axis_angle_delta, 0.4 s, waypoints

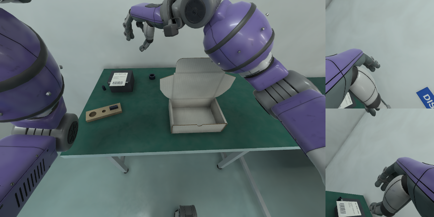R 597 11 302, 39 36 -85, 56 64 53, 35, tips 15 22 124, 24 72 125, 6 72 125, -10 41 66. L 520 109 456, 81 -57 -14, -57 -82 9, 96, tips 15 12 123, 23 -106 124, 6 -106 125, -10 -40 66. Base. Camera 172 -9 458, 63 -10 -77, -16 -99 0

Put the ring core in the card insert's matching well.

right position: 0.4 -0.2 -0.2; rotation: 0.53 0.85 0.10 0.3; gripper: 3.6; thumb: 0.0 0.0 0.0; index: 0.0 0.0 0.0; middle: 0.0 0.1 0.0; ring: 0.0 0.0 -0.1
left position: 0.5 -0.3 -0.2; rotation: 0.51 0.86 -0.03 0.2; thumb: 0.0 0.0 0.0; index: 0.0 0.0 0.0; middle: 0.0 0.0 0.0; ring: 0.0 0.0 0.0
base: 5.5 -2.2 -6.7
